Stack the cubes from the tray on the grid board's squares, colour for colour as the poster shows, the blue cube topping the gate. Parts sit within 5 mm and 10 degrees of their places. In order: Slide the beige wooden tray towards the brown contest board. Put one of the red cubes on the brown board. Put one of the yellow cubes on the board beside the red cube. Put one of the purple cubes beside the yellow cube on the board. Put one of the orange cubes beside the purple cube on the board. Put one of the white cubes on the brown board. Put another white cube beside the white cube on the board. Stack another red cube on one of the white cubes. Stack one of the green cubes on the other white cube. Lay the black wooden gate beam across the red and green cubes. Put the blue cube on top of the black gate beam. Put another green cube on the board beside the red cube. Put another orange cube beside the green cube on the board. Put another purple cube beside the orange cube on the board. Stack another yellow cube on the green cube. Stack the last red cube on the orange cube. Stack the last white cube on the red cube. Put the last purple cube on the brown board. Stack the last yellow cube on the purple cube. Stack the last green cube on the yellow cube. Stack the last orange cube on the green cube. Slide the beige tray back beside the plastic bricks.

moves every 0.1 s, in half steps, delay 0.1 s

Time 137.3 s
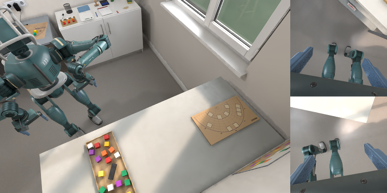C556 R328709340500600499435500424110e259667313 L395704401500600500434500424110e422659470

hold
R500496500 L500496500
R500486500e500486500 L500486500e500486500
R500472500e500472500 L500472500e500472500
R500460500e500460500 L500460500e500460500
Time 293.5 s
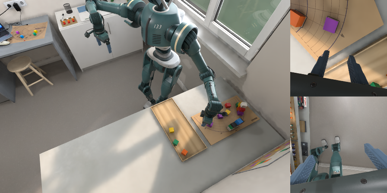C556 R420674472499600500429500570110e398631543 L584739356501600500468500405042e599701427

L397504485500472502500e491490453
L395506485500474502500e477498451
L394508483500474502500e455512454
L396512483500474502500
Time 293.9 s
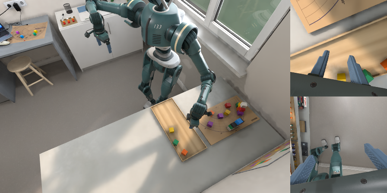C556 R420674472499600500429500570110e398631543 L564740353501600500486500401042e597700419

L399516485500474502500
L409518485498476500500
L423522487498480500500
L448524493500488500500
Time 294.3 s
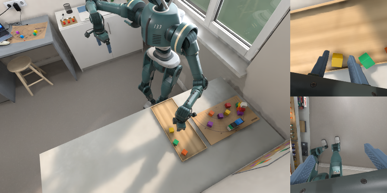C556 R420674472499600500429500570110e398631543 L541744349501600500507500400042e579705411

L473522496500494500500
L490512498
hold
hold
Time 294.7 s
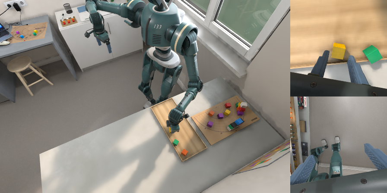C556 R420674472499600500429500570110e398631543 L536747348501600500511500401042e576706410

hold
L502510500500496502500
L502520502500492502500
L502530502500492500500
L502532500
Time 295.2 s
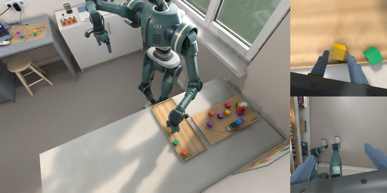C556 R420674472499600500429500570110e398631543 L536750349500600500515500401042e576707412

L500528500
L500518500
hold
hold
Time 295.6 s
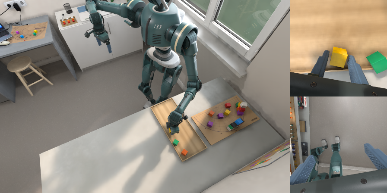C556 R420674472499600500429500570110e398631543 L536755349500600500516500401042e575708412

L500500500500500500479
hold
hold
hold
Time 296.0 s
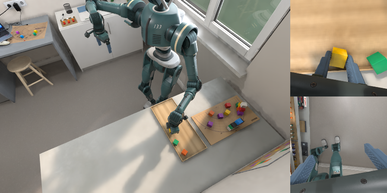C556 R420674472499600500429500570110e398631543 L536755349500600500516500401029e575708412

hold
hold
L504484499500502500490
L512466502500504500500e519490495
L541456506500512500500
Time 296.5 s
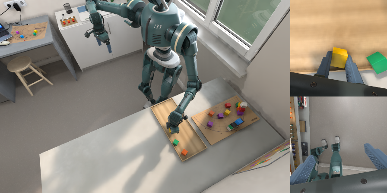C556 R420674472500600500429500570110e398631543 L537754349500600500515500401029e575707412

L574456511500520500500
L595464514500526500500
L603472515500528500500
L608480516502530500500
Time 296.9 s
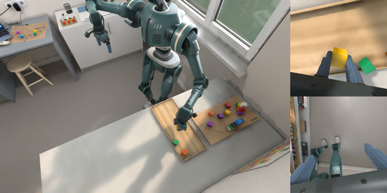C556 R420674472500600500429500570110e398631543 L553744351500600499499499400029e592702417

L610484516502530500500
L610488516500530500500
L610492516500530498500
L610496516500530498500
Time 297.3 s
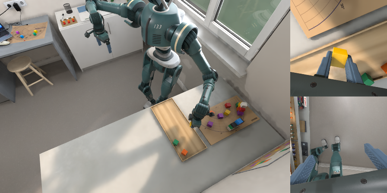C556 R420674472500600500429500570110e398631543 L576741355500600500477499403029e606695425

L605498515500530498500
L595502514500526500500
L583508512500522500500
L562518509500516498500
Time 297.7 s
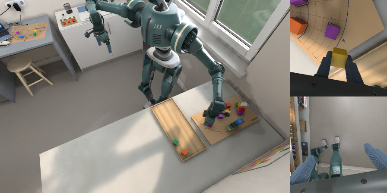C556 R420674472500600500429500570110e398631543 L595740357500600499459499409029e612690431

L541524506500512498500
L523524503
L508520501
L500514502
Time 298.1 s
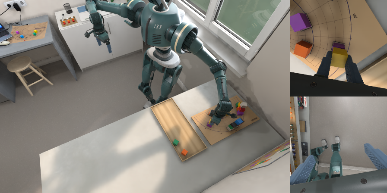C556 R420674472500600500429500570110e398631543 L605745359500600499451499413029e614689434

hold
hold
hold
L498502500502500500513
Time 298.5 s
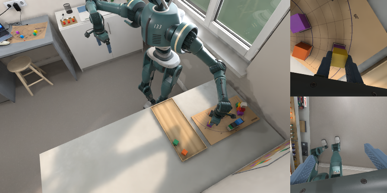C556 R420674472499600500429500570110e398631543 L605746359500600499451499413029e614689434

hold
L500500498
hold
hold
hold
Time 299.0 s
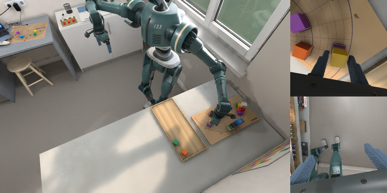C556 R420674472499600500429500570110e398631543 L605746359501600500451500413042e614689433

L500480500
L498460498
L485440492
L467430485e509482476
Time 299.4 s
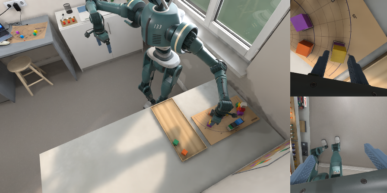C556 R420674472499600500429500570110e398631543 L604739358501600500451500413042e615688433

L439448471500502500500e500486458
L415476460e485496442
L404498454e474502433
L404510452e468504432
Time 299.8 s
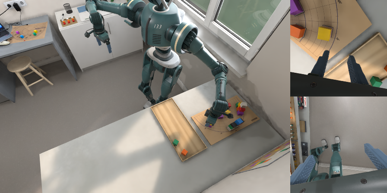C556 R420674472499600500429500570110e398631543 L588732350501600500450500414042e612686421

L404518454500502502500e461504431
L404522454e456506434
L404524454e448508437
L406526453
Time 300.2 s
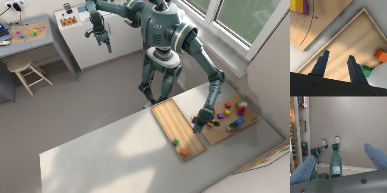C556 R420674472499600500429500570110e398631543 L567736341501600501449501414042e603687406

L406528453498502500500
L406530453
L413530458
L426530466
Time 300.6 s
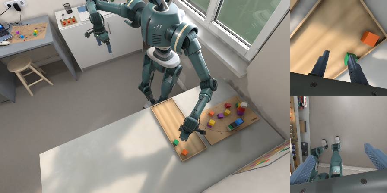C556 R420674472499600500429500570110e398631543 L548742331501600500449501414042e586690395

L448526477
L470522486
L487512494
hold
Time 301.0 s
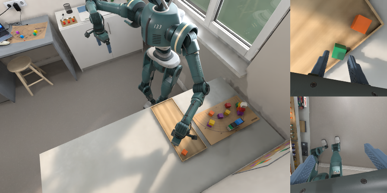C556 R420674472499600500429500570110e398631543 L541747328500600500449501414042e579692392

hold
hold
L502510500500496500500
L502520498500494500500
L500530498500494500500
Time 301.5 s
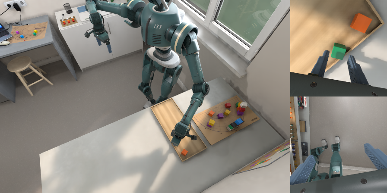C556 R420674472499600500429500570110e398631543 L541748327500600500450500413042e578692393

L500532500
L500526500
L500516500
L500508500
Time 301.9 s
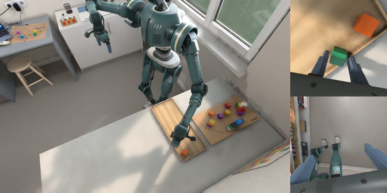C556 R420674472499600500429500570110e398631543 L541754327500600500452500412042e576694393

hold
hold
L500500500500500500479
hold
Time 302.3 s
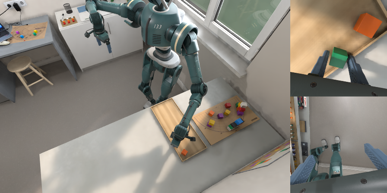C556 R420674472499600500429500570110e398631543 L541755327500600500452500412040e576694393

hold
hold
hold
hold
L500484500
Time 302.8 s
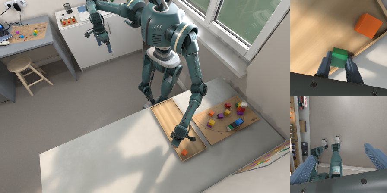C556 R420674472499600500429500570110e398631543 L541755327500600500452500412029e576694393

L504466501
L524450513
L548446525
L572452534
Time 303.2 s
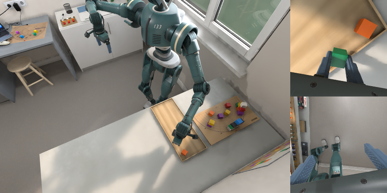C556 R420674472500600500429500570110e398631543 L546746330500600499452500412029e584692395

L585460540
L590470545
L590476545502502500500
L592480545
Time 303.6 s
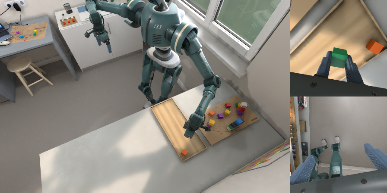C556 R420674472500600500429500570110e398631543 L564738339500600499451499413029e601688405

L594482545
L594486547
L592488547
L590490545
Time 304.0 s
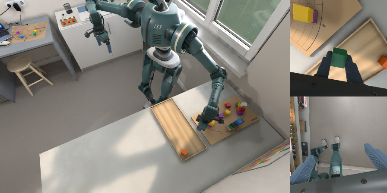C556 R420674472500600500429500570110e398631543 L582735347500600500451500413029e610686415

L587494542
L578500537
L566504533
L548514525
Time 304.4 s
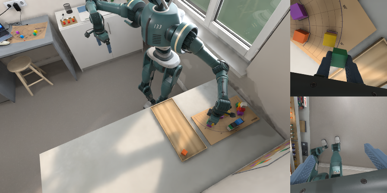C556 R420674472500600500429500570110e398631543 L601734357500600500451500413029e616685430

L533522515
L517524508
L504518501
L500510500
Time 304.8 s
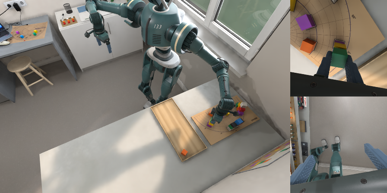C556 R420674472499600500429500570110e398631543 L605738359500600500451500413029e616686433

L498504500
hold
hold
L500502500500502502513
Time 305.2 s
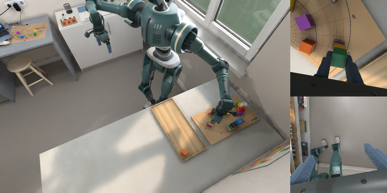C556 R420674472499600500429500570110e398631543 L605739359501600500451500413029e616686433

hold
L500500500500500500500
hold
hold
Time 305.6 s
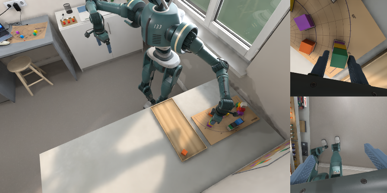C556 R420674472499600500429500570110e398631543 L605739359500600500450500413042e616686433

hold
L500482500e508490499
L498460498
L486440488
L470434472500502500500
